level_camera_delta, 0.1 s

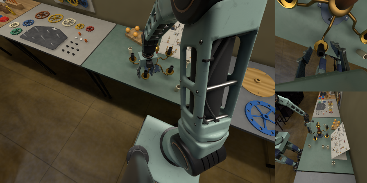R 55 579 416, 0 100 0, 97 0 24, 78. Base. Camera 683, 0 90 44, 100 0 0

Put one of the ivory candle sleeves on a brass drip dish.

R500490500500501500500 B500500500
